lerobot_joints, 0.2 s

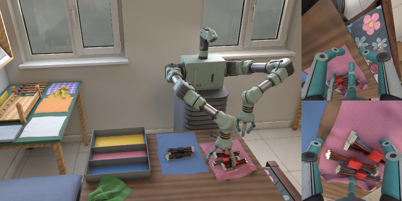R joints 97 4 -122 60 -90 79 116, 602 -36 18, 0 0 -100, -1 100 0, 142, tips 0 -81 146, 70 41 147, -70 41 147. L joints 113 31 -125 115 -101 72 145, 445 154 69, 0 0 -100, 1 100 0, 40, tips 0 28 147, 24 -14 147, -24 -14 147. Torso joints 242. Base. Camera 1656 -543 973, -88 10 -47, 12 99 -2
{"right_j1.pos": 96.7, "right_j2.pos": 4.1, "right_j3.pos": -121.7, "right_j4.pos": 59.8, "right_j5.pos": -89.6, "right_j6.pos": 79.2, "right_j7.pos": 115.9, "right_grip.pos": 100, "right_thumb_x.pos": 0.0, "right_thumb_y.pos": -81.4, "right_thumb_z.pos": 146.4, "right_index_x.pos": 70.2, "right_index_y.pos": 40.5, "right_index_z.pos": 146.7, "right_middle_x.pos": -70.2, "right_middle_y.pos": 40.6, "right_middle_z.pos": 146.6, "left_j1.pos": 112.7, "left_j2.pos": 31.0, "left_j3.pos": -125.4, "left_j4.pos": 114.7, "left_j5.pos": -101.2, "left_j6.pos": 72.2, "left_j7.pos": 145.1, "left_grip.pos": 28, "left_thumb_x.pos": 0.0, "left_thumb_y.pos": 28.2, "left_thumb_z.pos": 146.7, "left_index_x.pos": 24.3, "left_index_y.pos": -14.0, "left_index_z.pos": 146.6, "left_middle_x.pos": -24.2, "left_middle_y.pos": -14.0, "left_middle_z.pos": 146.6, "t1.pos": 241.5, "forward.pos": 0.0, "left.pos": 0.0, "turn_left.pos": 0.0}

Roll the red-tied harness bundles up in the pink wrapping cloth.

{"right_j1.pos": 97.1, "right_j2.pos": 4.7, "right_j3.pos": -121.6, "right_j4.pos": 61.7, "right_j5.pos": -89.9, "right_j6.pos": 78.7, "right_j7.pos": 117.3, "right_grip.pos": 100, "right_thumb_x.pos": 0.0, "right_thumb_y.pos": -81.3, "right_thumb_z.pos": 146.5, "right_index_x.pos": 70.1, "right_index_y.pos": 40.6, "right_index_z.pos": 146.8, "right_middle_x.pos": -69.9, "right_middle_y.pos": 40.6, "right_middle_z.pos": 146.7, "left_j1.pos": 112.7, "left_j2.pos": 31.0, "left_j3.pos": -125.4, "left_j4.pos": 114.7, "left_j5.pos": -101.2, "left_j6.pos": 72.2, "left_j7.pos": 145.1, "left_grip.pos": 28, "left_thumb_x.pos": 0.0, "left_thumb_y.pos": 28.6, "left_thumb_z.pos": 146.4, "left_index_x.pos": 24.3, "left_index_y.pos": -13.7, "left_index_z.pos": 147.0, "left_middle_x.pos": -24.2, "left_middle_y.pos": -13.7, "left_middle_z.pos": 147.0, "t1.pos": 241.5, "forward.pos": -0.1, "left.pos": -0.1, "turn_left.pos": 0.0}
